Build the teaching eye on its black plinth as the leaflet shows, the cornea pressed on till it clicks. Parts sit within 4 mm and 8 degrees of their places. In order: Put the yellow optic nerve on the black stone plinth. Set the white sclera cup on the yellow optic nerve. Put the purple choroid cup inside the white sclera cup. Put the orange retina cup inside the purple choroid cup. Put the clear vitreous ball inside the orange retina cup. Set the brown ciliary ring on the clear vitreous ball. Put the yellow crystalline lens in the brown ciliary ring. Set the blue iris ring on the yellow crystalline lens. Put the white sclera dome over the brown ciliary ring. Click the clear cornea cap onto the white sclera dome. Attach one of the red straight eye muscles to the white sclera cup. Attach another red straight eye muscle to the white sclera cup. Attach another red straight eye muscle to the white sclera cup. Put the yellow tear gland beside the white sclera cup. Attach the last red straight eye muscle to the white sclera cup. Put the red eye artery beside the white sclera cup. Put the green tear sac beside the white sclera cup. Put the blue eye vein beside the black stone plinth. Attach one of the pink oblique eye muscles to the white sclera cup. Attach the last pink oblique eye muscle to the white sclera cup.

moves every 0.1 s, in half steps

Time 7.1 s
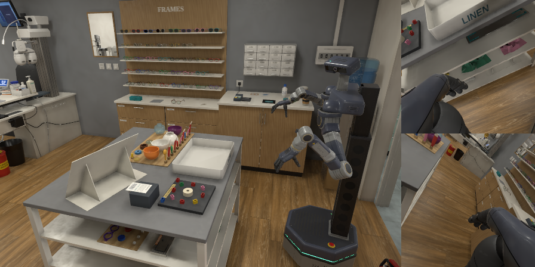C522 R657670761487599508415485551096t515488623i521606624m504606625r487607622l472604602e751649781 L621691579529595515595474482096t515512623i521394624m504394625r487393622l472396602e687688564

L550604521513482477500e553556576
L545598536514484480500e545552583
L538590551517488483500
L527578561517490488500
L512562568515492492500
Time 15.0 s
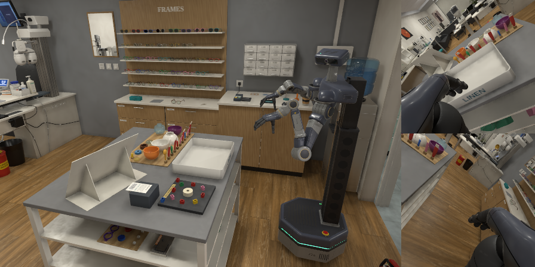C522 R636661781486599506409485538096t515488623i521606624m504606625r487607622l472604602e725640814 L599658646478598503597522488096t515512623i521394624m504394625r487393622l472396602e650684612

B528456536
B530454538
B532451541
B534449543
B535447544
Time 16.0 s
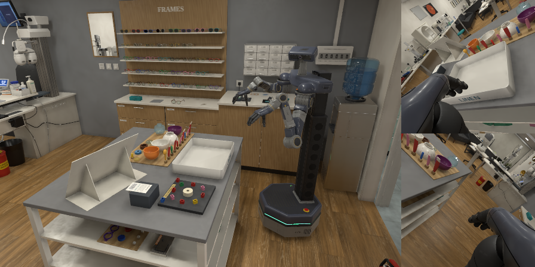C522 R585661809485599501401485507096t515488623i521606624m504606625r487607622l472604602e655640872 L592658670478598496596522519096t515512623i521394624m504394625r487393622l472396602e650684656

B540439551
B541438552
B542438552
B542438552
B541439551
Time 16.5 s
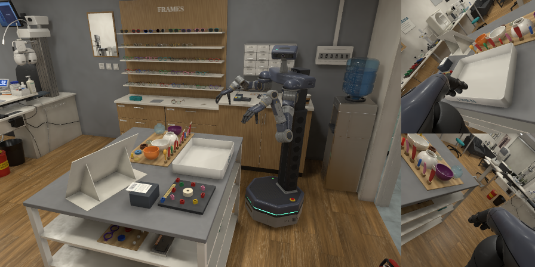C522 R545661819485599498402485486096t515488623i521606624m504606625r487607622l472604602e606640894 L582658685480598492589522539096t515512623i521394624m504394625r487393622l472396602e643684681

B541439551
B541439551
B540440551
B539441549
B538442548
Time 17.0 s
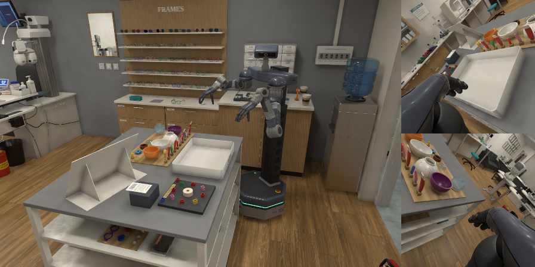C522 R513661821486599495406485469096t515488623i521606624m504606625r487607622l472604602e554640905 L573658695481598488581522554096t515512623i521394624m504394625r487393622l472396602e632684704

B537444547
B536446546
B535448544
B533449542
B531451540
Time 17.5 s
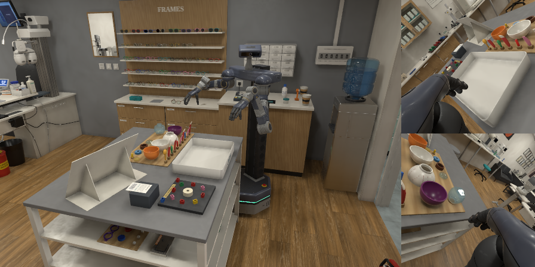C522 R477661816487599493414485452096t515488623i521606624m504606625r487607622l472604602e507640907 L560658704484598485569522569096t515512623i521394624m504394625r487393622l472396602e618684722

B530454538
B528457536
B526460533
B524463531
B522466529
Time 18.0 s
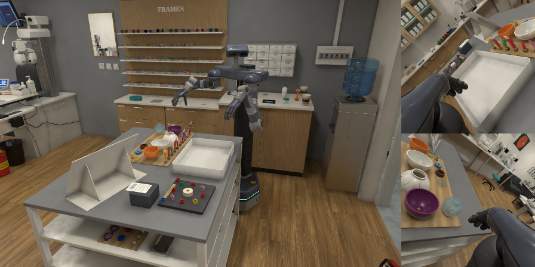C522 R453661808488599491421485441096t515488623i521606624m504606625r487607622l472604602e470640903 L550658709486598483560522577096t515512623i521394624m504394625r487393622l472396602e605684734

B520469526
B518472523
B515476520
B512479517
B510483513
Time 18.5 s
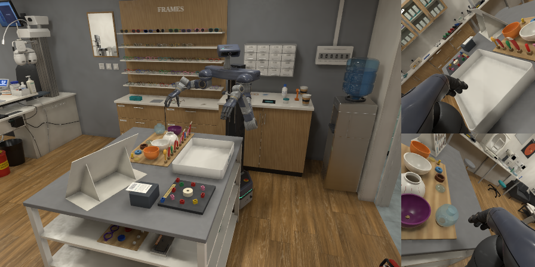C522 R439661802489599490426485434096t515488623i521606624m504606625r487607622l472604602e448640898 L544658711488598482553522582096t515512623i521394624m504394625r487393622l472396602e597684741

B508487510
B506491508
B504494505
B501496504
B499491511
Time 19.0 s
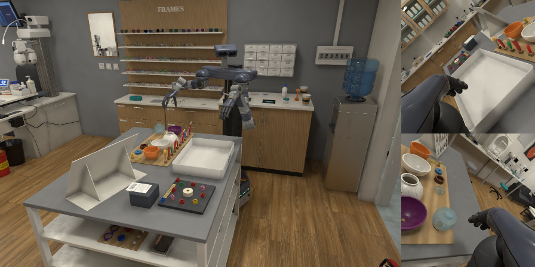C522 R434661800489599490428485432096t515488623i521606624m504606625r487607622l472604602e441640896 L542658711488598482551522583096t515512623i521394624m504394625r487393622l472396602e594684743

B497478526
B496464543
B495453555
B495446563
B495443566
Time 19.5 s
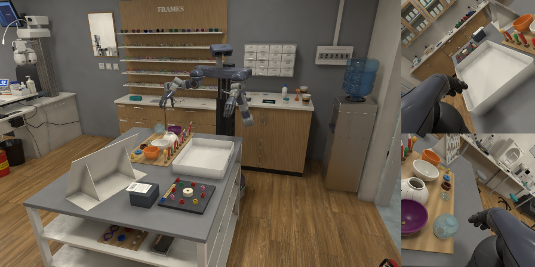C522 R428661795491599488440485421096t515488623i521606624m504606625r487607622l472604602e419641890 L549658726491598480536522591096t515512623i521394624m504394625r487393622l472396602e594684765

B495445565
B496451558
B497461547
B497473533
B498487516
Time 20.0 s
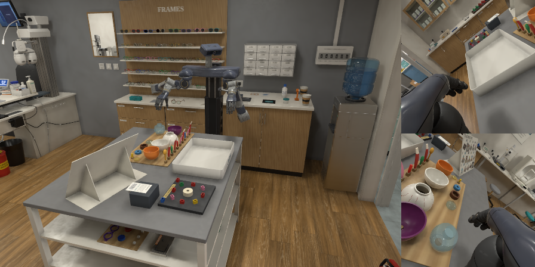C522 R421661787494599487457485411096t515488623i521606624m504606625r487607622l472604602e393640878 L553658743496598478517522596096t515512623i521394624m504394625r487393622l472396602e590684791

hold
hold
hold
hold
hold
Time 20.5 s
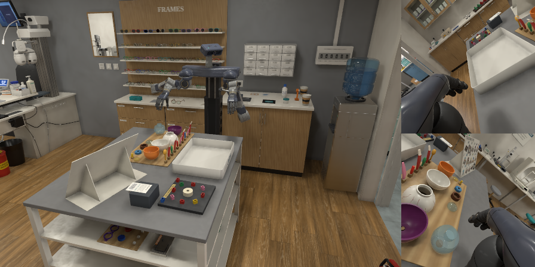C522 R422661786493599487458485411096t515488623i521606624m504606625r487607622l472604602e392640878 L554658743495598479517522596096t515512623i521394624m504394625r487393622l472396602e590684792

hold
hold
hold
B500499501
B499494507
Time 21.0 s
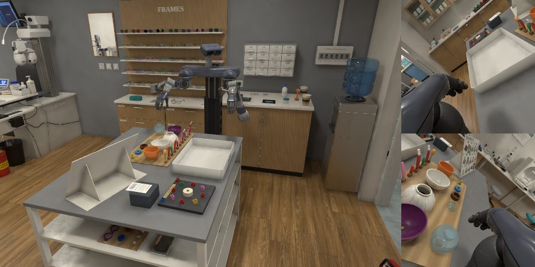C522 R422661786493599487458485411096t515488623i521606624m504606625r487607622l472604602e392640878 L554658743496598479517522596096t515512623i521394624m504394625r487393622l472396602e590684792

B498487517
B497478527
B496469537
B495461546
B494455555
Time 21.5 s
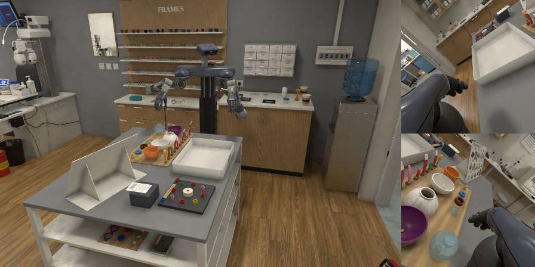C522 R419661781495599486469485406096t515488623i521606624m504606625r487607622l472604602e379640869 L556658754498598478505522597096t515512623i521394624m504394625r487393622l472396602e586684806

B494449562
B494444568
B494440573
B494438576
B494436578
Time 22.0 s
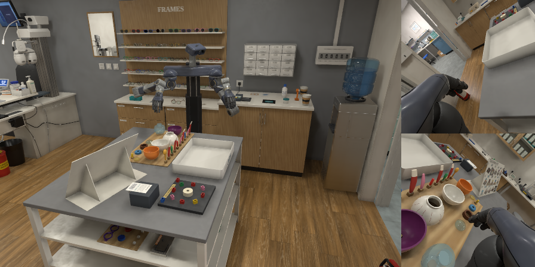C522 R416661769499599485494485401096t515488623i521606624m504606625r487607622l472604602e354640843 L555658779504598478480522595096t515512623i521394624m504394625r487393622l472396602e570684837

B494435579
B494435578
B494437576
B494441573
B494445568
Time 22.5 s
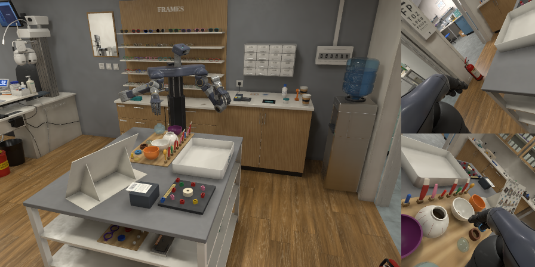C522 R415661755503599486523485404096t515488623i521606624m504606625r487607622l472604602e336640808 L545658804510598480453522585096t515512623i521394624m504394625r487393622l472396602e544684865

B494450561
B494456553
B495463545
B496470536
B497479526
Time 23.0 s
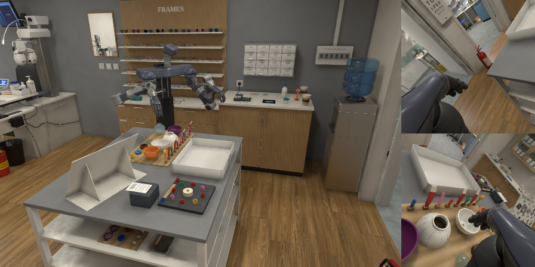C522 R417661746506599486541485410096t515488623i521606624m504606625r487607622l472604602e329640783 L535658819514598483437522575096t515512623i521394624m504394625r487393622l472396602e522684879

B498487516
hold
hold
B500500500
E492501
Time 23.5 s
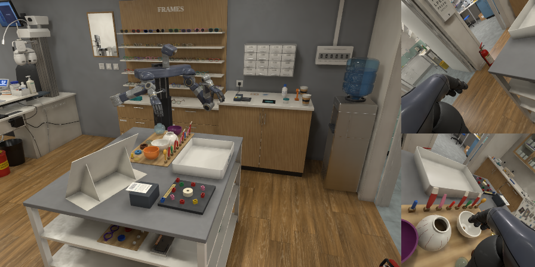C522 R418661745506599487544485411096t515488623i521606624m504606625r487607622l472604602e328640779 L534658822514598483435522573096t515512623i521394624m504394625r487393622l472396602e519684880

E472505
E443511
E412517
E384522
E362526
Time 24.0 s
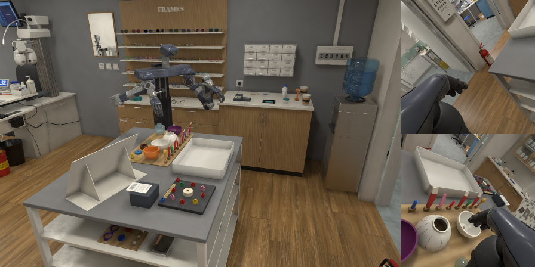C522 R418661745506599487544485411096t515488623i521606624m504606625r487607622l472604602e328640779 L534658822514598483435522573096t515512623i521394624m504394625r487393622l472396602e519684880

E349529
E345530
E351529
E365526
E388521
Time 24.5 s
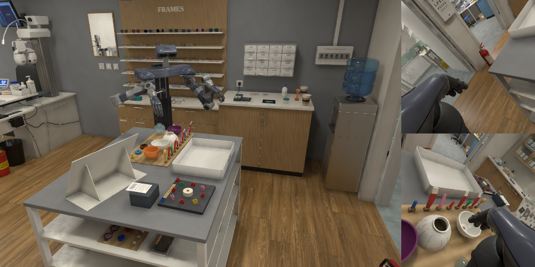C522 R418661745506599487544485411096t515488623i521606624m504606625r487607622l472604602e328640779 L534658822514598483435522573096t515512623i521394624m504394625r487393622l472396602e519684880

E419515
E452509
hold
hold
hold
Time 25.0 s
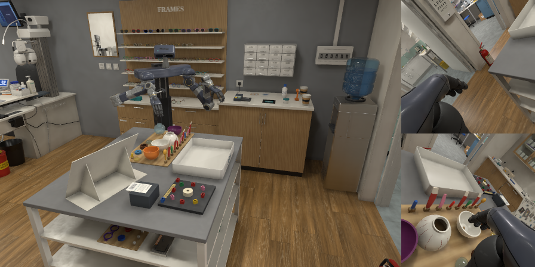C522 R418661745506599487544485411096t515488623i521606624m504606625r487607622l472604602e328640779 L534658822514598483435522573096t515512623i521394624m504394625r487393622l472396602e519684880

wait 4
Rr500499500
Ri501500500m501500500r500480501l501492504
Ri502500500m502500500r501448487l503463506
Ri502500500r502437457l507439486
Rr502458447l506447460
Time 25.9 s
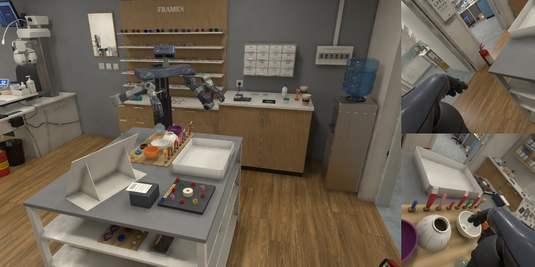C522 R418661745506599487544485411096t515488623i523605624m506606625r488554607l474565607e328640779 L534658822514598483435522573096t515512623i521394624m504394625r487393622l472396602e519684880

Rr502486461l505473456
Rr501499487l501496474
Rr500500498l500500491
R498500498t500504501i501493501m500496500r500500497l500501494
R490508482500502500500t500512501i501485501m500488500l500500496
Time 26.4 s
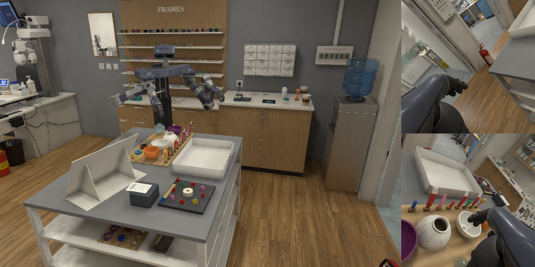C522 R418661745506599487544485411096t515488623i523605624m506606625r490540569l479539563e328640779 L534658822514598483435522573096t515512623i521394624m504394625r487393622l472396602e519684880

R482518460502506500500i500486501m500488500
R472526438504508500500t500513500i500489500m500488500
R467532422504510500500t500512500i500489500m500488500e496514512
R463534414504512502500t500514500i500489500m500488500e496510506
R461536414502512502500t500513500i500489500m500488500e502510502
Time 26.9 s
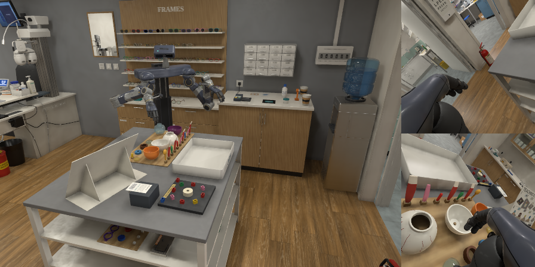C522 R410669727505599490537489408060t515509624i524582626m506585625r490540566l479539560e327644782 L534658822514598483435522573096t515512623i521394624m504394625r487393622l472396602e519684880

R463536414502510500500t500511500m500488500
R463536414504510500500t500508500i500495500m500495500
R463536414504512502500t500502500i500496500m501495500
R463536414502512502500t500502500m501497500e518502480
R463536412502512500500t500502499i500497499m500497499e520502478
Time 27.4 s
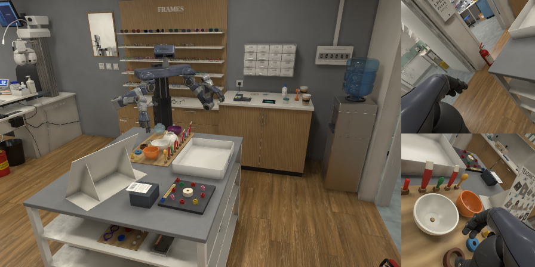C522 R400680702502600494527493404039t515519624i524573626m507574625r490540566l479539560e330646779 L534658822514598483435522573096t515512623i521394624m504394625r487393622l472396602e518684880

R463534412502512500500t501512498i499493499m500494498r500500498l500501498e526500472
R465534412502512502500t500502500i500498500m500499500r500501500l501500500e532498468
R465534412502512502500t500507499i500497499m500496499r500501498l500500499e538496464
R463534414502510500500t499495501i500504500m500502501r500500501l500500501e544498462
R463532414502510500500e550496460
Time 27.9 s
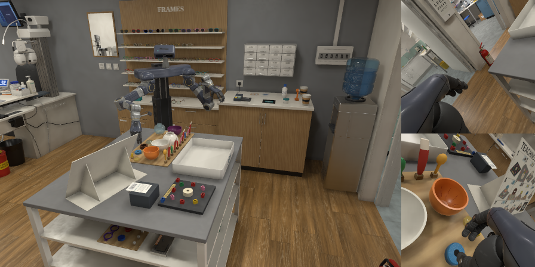C522 R390689680501600497518497402027t516527623i523568625m506569624r490541565l479539559e340646770 L534658822514598483435522573096t515512623i521394624m504394625r487393622l472396602e519684880

R467532416502512500500m500503501e560492456
R469530420502512502500
R474522436500508502500
R484514456500506500500
R494506480
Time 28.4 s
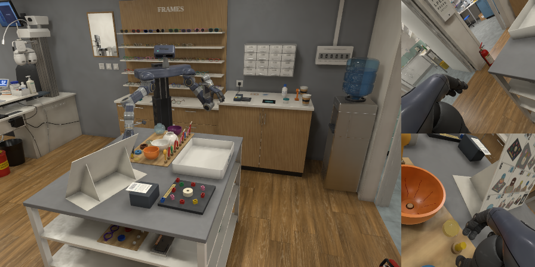C522 R381698659500600501508501400035t515522624i523572625m506572625r490540566l479539560e356643760 L534658821514598483435522573096t515512623i521394624m504394625r487393622l472396602e519684880

R500498496
hold
hold
hold
hold
R502496502
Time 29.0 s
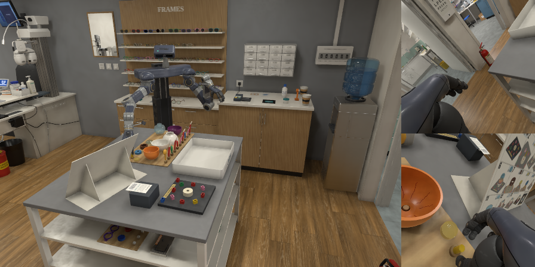C522 R381698658500600501508500400035t515522624i523572625m506572625r490540566l479539560e357643759 L534658822514598483435522573096t515512623i521394624m504394625r487393622l472396602e519684880

R502496504
R502496504
hold
hold
R496508502t500505500i500497500m500495500
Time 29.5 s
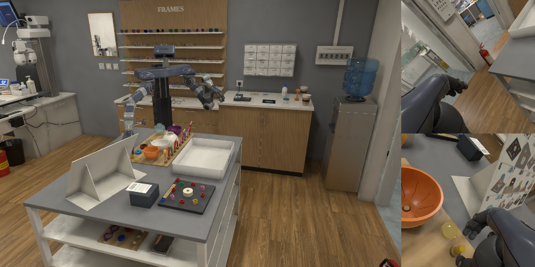C522 R381698658500600500508500400035t515522624i523572625m506572625r490540566l479539560e357643759 L534658822514598483435522573096t515512623i521394624m504394625r487393622l472396602e519684880

R492518502498500502500
R494520504t500505500i500497500m500495500
R498518504t500504500i500497500m500495500
R500510502t500504500i500497500m500495500
R500502502i500497500m500495500
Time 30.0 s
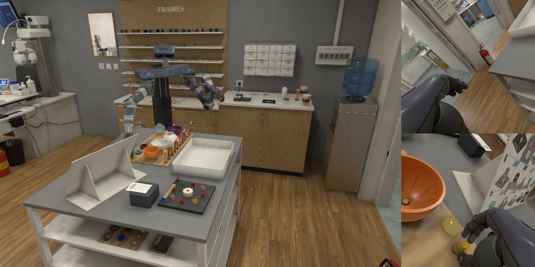C522 R380703658499600500508500400022t515529624i523567625m506564625r490540566l479539560e358646760 L534658822514598483435522573096t515512623i521394624m504394625r487393622l472396602e519684880

Rt500503500i500497500m500495500
Rt500503500i500497500m500495500
Rt500504500i500497500m500495500
Rt500504500i500497500m500495500
Rt500504500i500497500m500495500
